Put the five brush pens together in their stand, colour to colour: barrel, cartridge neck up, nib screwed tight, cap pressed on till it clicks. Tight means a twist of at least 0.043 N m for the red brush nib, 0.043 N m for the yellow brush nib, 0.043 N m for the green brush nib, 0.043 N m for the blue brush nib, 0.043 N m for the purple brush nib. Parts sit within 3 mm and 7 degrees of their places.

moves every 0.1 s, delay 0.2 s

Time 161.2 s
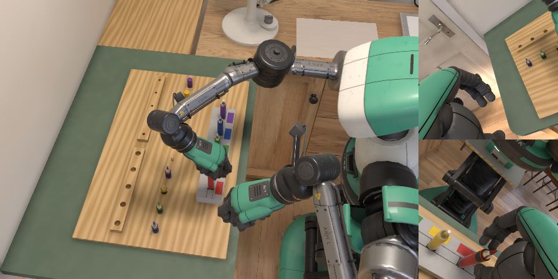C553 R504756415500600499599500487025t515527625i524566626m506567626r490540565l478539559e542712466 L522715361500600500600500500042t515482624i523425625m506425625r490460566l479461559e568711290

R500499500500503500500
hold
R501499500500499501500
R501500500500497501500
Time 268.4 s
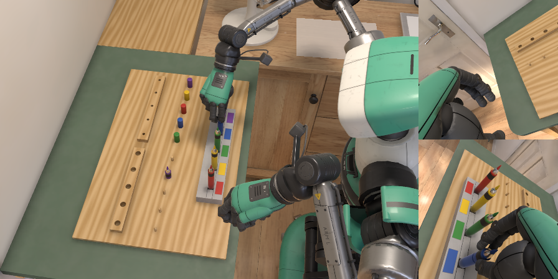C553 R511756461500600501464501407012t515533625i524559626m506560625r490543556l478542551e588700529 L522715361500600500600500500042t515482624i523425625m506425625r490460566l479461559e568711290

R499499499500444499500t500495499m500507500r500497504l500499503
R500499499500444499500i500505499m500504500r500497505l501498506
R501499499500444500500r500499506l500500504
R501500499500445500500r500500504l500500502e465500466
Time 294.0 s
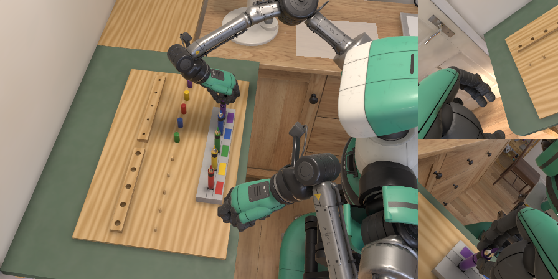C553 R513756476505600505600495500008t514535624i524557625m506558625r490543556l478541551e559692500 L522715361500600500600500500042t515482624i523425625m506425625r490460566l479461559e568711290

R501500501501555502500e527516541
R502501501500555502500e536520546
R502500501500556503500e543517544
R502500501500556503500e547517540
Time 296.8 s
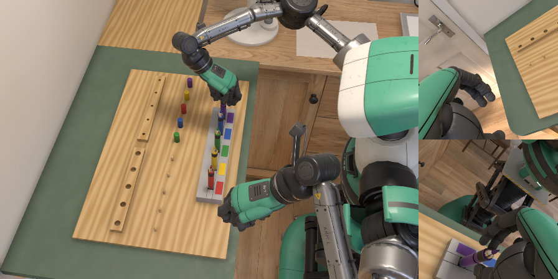C553 R513756476499600500599501484025t515527624i524567625m506567626r490540565l478540558e563704513 L522715361500600500600500500042t515482624i523425625m506425625r490460566l479461559e568711290

R500499500501441501500e503474484
R500500500501441501500e508478492
R500499500501441500500
R500499500501441500500e516490511
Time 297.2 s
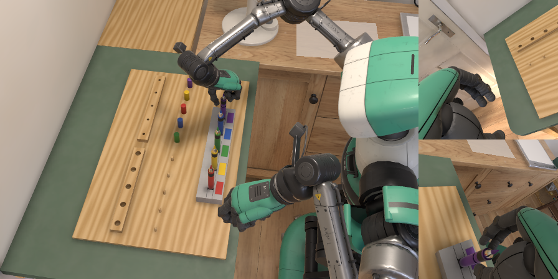C553 R513756476499600500579501561025t515527625i524567625m506567626r490540566l479540559e561693504 L522715361500600500600500500042t515482624i523425625m506425625r490460566l479461559e568711290

R501499499501442500500l500499500
R501500499501442500500e525495523
R501500500500442500500
R501500500500442500500
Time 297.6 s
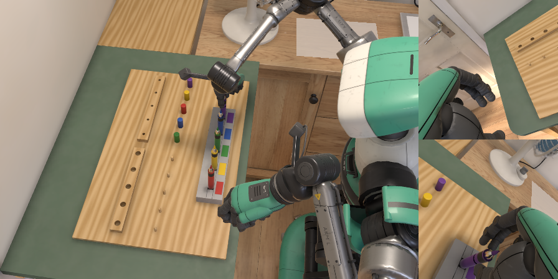C553 R513756476500600501508499600025t515527625i524567625m506567626r490540566l479539559e567688507 L522715361500600500600500500042t515482624i523425625m506425625r490460566l479461559e568711290

R501501500500442500500e537526542
R501500500500442500500
R501500501500442500500
R501499501500442501500
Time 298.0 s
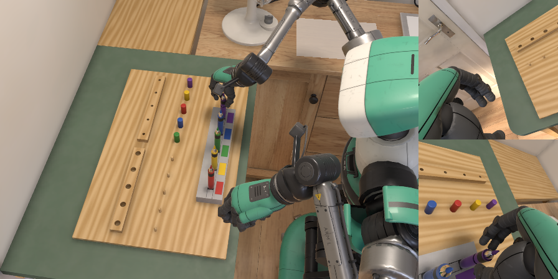C553 R513756475500600500432500573025t515527625i524567625m506567626r490540566l479539559e580692521 L522715361500600500600500500042t515482624i523425625m506425625r490460566l479461559e568711290

R502500501500443501500
R501500502500446500500
R500500502499464500500
R499500501499485501500
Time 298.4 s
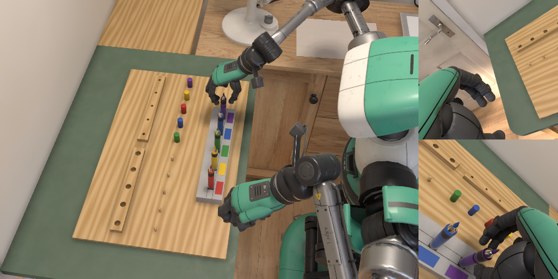C553 R514756475500600501400500501025t515527625i524567625m506567626r490540566l479539559e598707534 L522715361500600500600500500042t515482624i523425625m506425625r490460566l479461559e568711290

hold
hold
hold
R500500501
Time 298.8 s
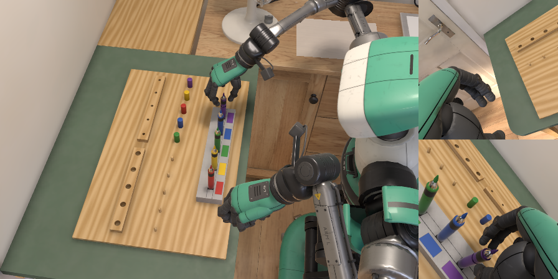C553 R513756476499600501402499478025t515527625i524567625m506567626r490540566l479539559e602712536 L522715361500600500600500500042t515482624i523425625m506425625r490460566l479461559e568711290

R500500501500499499500t500506500i500495500m500495500
R500498500500497499500
R500498500500497500500i500495500m500495500
R500498500500498500500t500505500i500495500m500494500
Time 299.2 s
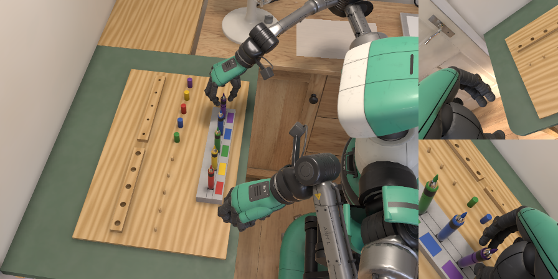C553 R513756476499600501403500478021t515529625i524564625m506565626r490540566l479539559e602712536 L522715361500600500600500500042t515482624i523425625m506425625r490460566l479461559e568711290

Rt500505500i500495500m500495500
Rt500505500i500495500m500494500
Rt500502499i499499499m500499499
Rt501507498i499497499m500497498r500500499
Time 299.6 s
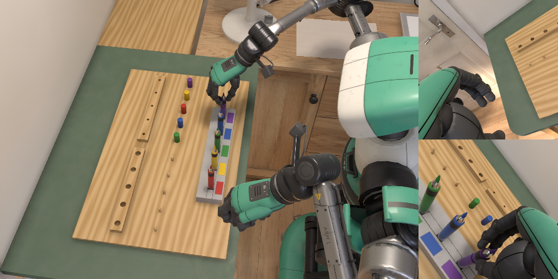C553 R513756476500600501403500475011t515533625i524559626m506559626r490540566l479539559e602712536 L522715361500600500600500500042t515482624i523425625m506425625r490460566l479461559e568711290

R500501500500510500500t501512496i499496498m500496497r500500497l501501498
R500501500500529500500t501513496i499494498m500495498
R500500500500545500500m500495498r500500497l501501497
R500499499500554500500i499494498r500500497
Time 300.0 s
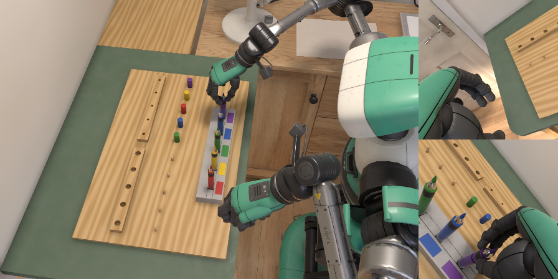C553 R513756476500600501401500484009t515535624i524559625m506558625r490540565l479539558e602712536 L522715361500600500600500500042t515482624i523425625m506425625r490460566l479461559e568711290

R500499499500558500500m500494498l500500498
R499499499500559500500r500500497l500500498e452468469
R499499499500559500500e454467463
R500499499501559500500r500500497l500501498
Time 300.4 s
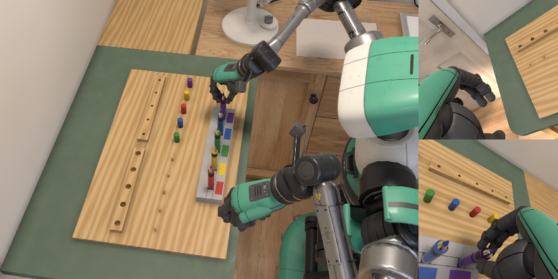C553 R513756476500600500417500556009t515535624i524559625m506558625r490540562l479540555e590703531 L522715361500600500600500500042t515482624i523425625m506425625r490460566l479461559e568711290

R500499500501559499500e462478460
R500499499500558499500r500501497l500501498e470478460
R500498500500559500500
R501499499500559500500e479491469
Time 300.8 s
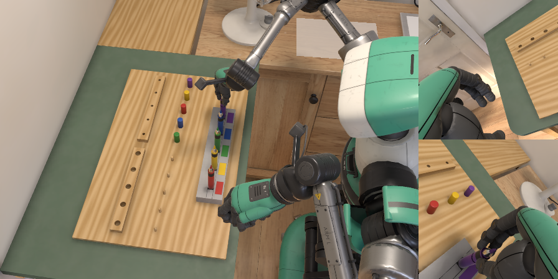C553 R513756476500600500485500599009t515535624i524559625m507558625r490540559l478541553e573693516 L522715361500600500600500500042t515482624i523425625m506425625r490460566l479461559e568711290

R500500500500558499500t502512496r500501499l500501499e483495475
R500499500500558500500
R500499500499558500500
R501500501499558500500i498494498r499501499
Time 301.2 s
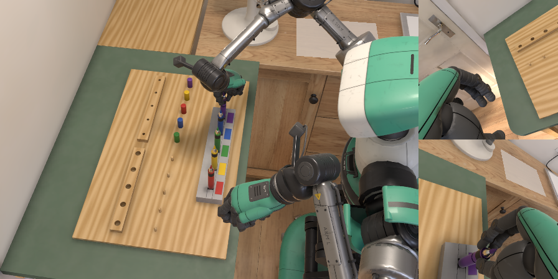C553 R513755476500600501563499578008t515535624i524559625m507558625r490541557l478542552e564688503 L522715361500600500600500500042t515482624i523425625m506425625r490460566l479461559e568711290

R500500501499558500500
R500500501500558500500
R501500500500558500500
R501500500499558501500
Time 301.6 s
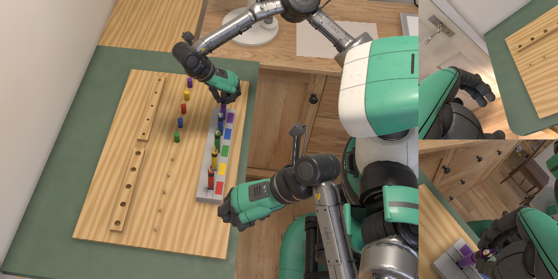C553 R513755476500600501600500507009t516535624i524559625m507557625r490542556l478542551e561692504 L522715361500600500600500500042t515482624i523425625m506425625r490460566l479461559e569711290

R501500501499558501500e527511535
R501500501499558500500e533518540
R501500501499558500500e539520540
R501499501500558501500e545517537
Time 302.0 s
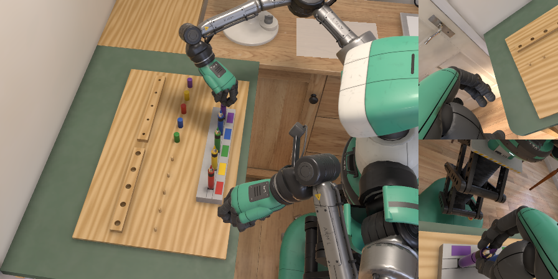C553 R513756476500600501573501432009t516535624i524559625m507557625r489542556l478542551e568696514 L522715361500600500600500500042t515482624i523425625m506425625r490460566l479461559e569711290

R501499500500558501500e549519534
R501499500499558501500e549520529
R501500500499551502500
R501499499499531502500
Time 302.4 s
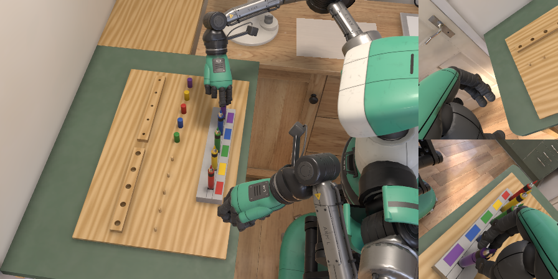C553 R513756476501600501500501400009t516535624i524559625m507557625r489542556l478542551e584703528 L522715361500600500600500500042t515482624i523425625m506425625r490460566l479461559e568711290

hold
hold
Rt500512496r500501500
hold
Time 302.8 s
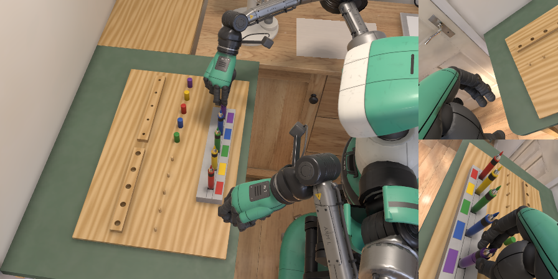C553 R514756476500600500463500407008t516535624i524559625m507557625r489542556l478542551e596707534 L522715361500600500600500500042t515482624i523425625m506425625r490460566l479461559e568711290

R500500500501501500500t500506498i500497499m500497499
R500500500501503500500t500501500i500499500m500499500r500499500
R500500500500503500500t500499500i500501500m500501500
Rt500499500i500502500m500502500
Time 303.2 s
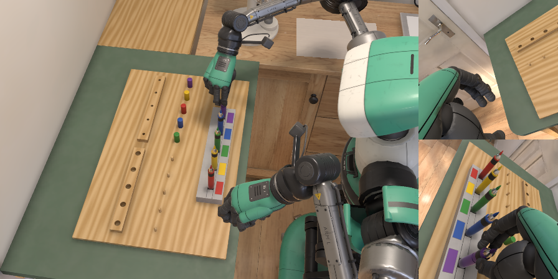C553 R514756476500600501462500407009t515534624i524559625m507557625r490543556l478542551e596707534 L522715361500600500600500500042t515482624i523425625m506425625r490460566l479461559e568711290

R501499500500490500500t500498500i500503500m500503500
R501499500501469500500t500498500i500503500m500503500
R500499500501451500500t500494500i500506500m500508500r500499502l500499501
R499500499500443500500i500504500r500499506l501498505
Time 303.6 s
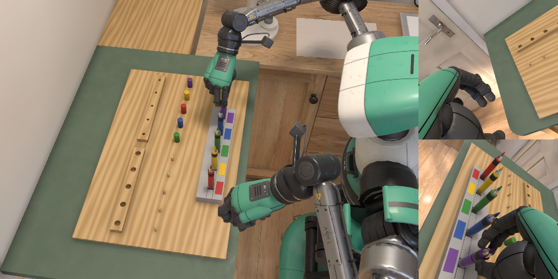C553 R514756476499600501469500405014t515532625i524562625m507560626r490542556l478542551e595707534 L522715361500600500600500500042t515482624i523425625m506425625r490460566l479461559e568711290

R499500499500441499500m500505500l500499503
R500500499501441499500l501498505
R500499499501441500500r500500502l501499504
R500499500501442500500r500500502e464496469
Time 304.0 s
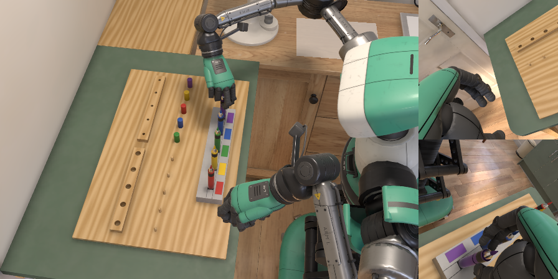C553 R514756476499600501546501411025t515527625i524566625m507567626r490541562l478540555e578706526 L522715361500600500600500500042t515482624i523425625m506425625r490460566l479461559e568711290

R500499500501442500500r500500502e471492470
R500500500501442500500r500500502l500500501e479483470
R500500499501441500500r500500502l500500501e486476471
R500500499502441500500e493473474
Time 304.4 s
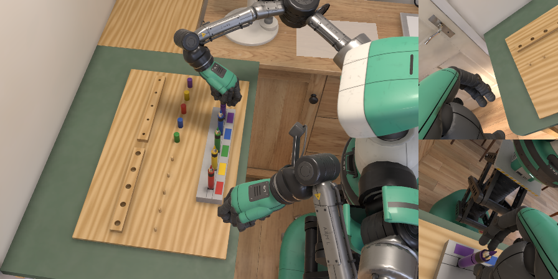C553 R513755476499600500596501473025t515527625i524566625m507567626r490541564l479539559e564704514 L522715361500600500600500500042t515482624i523425625m506425625r490460566l479461559e568711290

R500499500502442500500e500473480
R500499501502442500500e507473487
R500499501501442500500
R500499500501442500500e514486506
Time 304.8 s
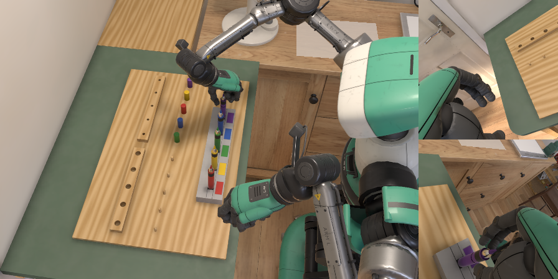C553 R513756476500600500585500553025t515527625i524566625m507567626r490541566l479539560e560694504 L522716361500600500600500500042t515482624i523425625m506425625r490460566l479461559e568711290

R500500500500442500500
R500500500500442500500
R501501500500442500500
R501500500501442500500
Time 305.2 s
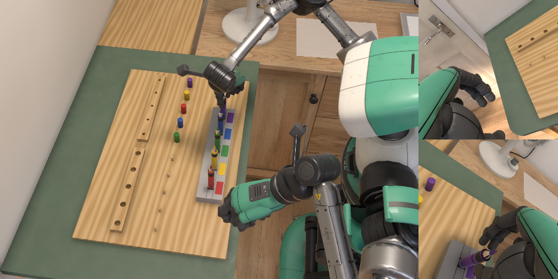C553 R513756476500600500519500598025t515527625i524566625m507567626r490541566l479539560e566688506 L522715361500600500600500500042t515482624i523425625m506425625r490460566l479461559e569711290

R501499500501442500500
R500500500500442500500e539528541
R500500501500442500500
R501501502500442500500
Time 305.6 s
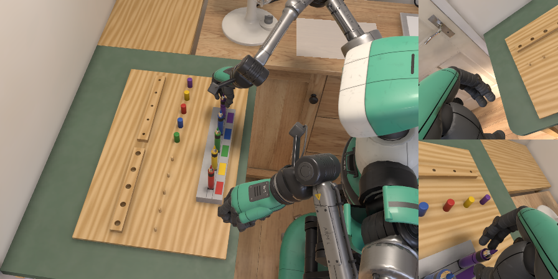C553 R513756476500600501441499581025t515527625i524566625m507567626r490541566l479539560e578691519 L522715361500600500600500500042t515482624i523425625m506425625r490460566l479461559e569711290

R501499501500443501500
R501500501500444500500
R500500501499453500500
R499499501499473501500
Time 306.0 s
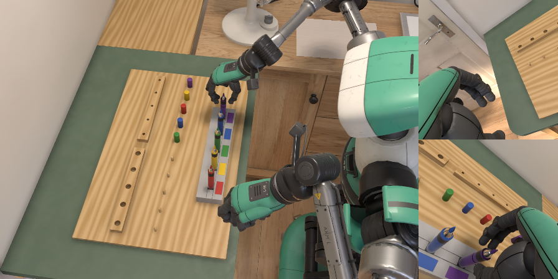C553 R514756476500600502401500512025t515527625i524566625m507567626r490541566l479539560e595705533 L522715361500600500600500500042t515482624i523425625m506425625r490460566l479461559e568711290

hold
R500500500499499500500
hold
hold
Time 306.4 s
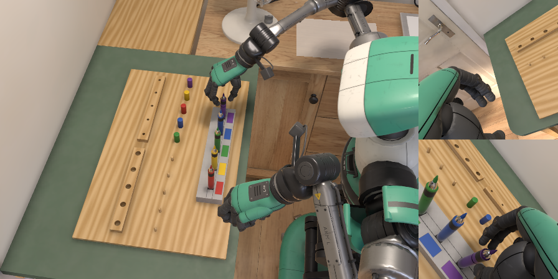C553 R513756476499600501402499478025t515527625i524566625m507567626r490541566l479539560e602712536 L522715361500600500600500500042t515482624i523425625m506425625r490460566l479461559e568711290

R500500501500498500500t500505500i500495500m500495500
R500499501500497500500t500506500m500494500
R500499500500497500500i500494500m500494500
Rt500505500i500494500m500494500
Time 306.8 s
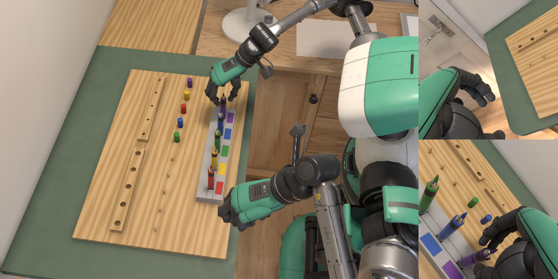C553 R513756476499600501403499477021t515529625i524564626m507565626r490541566l479539560e602712536 L522715361500600500600500500042t515482624i523425625m506425625r490460566l479461559e568711290

Rt500505500i500494500m500494500
Rt500503500i499494500m500494500
Rt500504499i499498499m500498499
R500500500500504500500t501509497i499497498m499497498r500500499l500500499
